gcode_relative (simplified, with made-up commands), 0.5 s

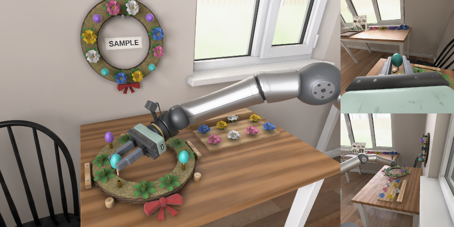R 802 336 107, 34 91 -22, 94 -35 -1, 28. Base. Camera 483 645 454, 42 -79 -45, -88 -47 0

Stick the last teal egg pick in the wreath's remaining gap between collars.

G91 G1 X1.4 Y0.7 Z-8.8 A0.0 B0.0 C0.0 S0.0
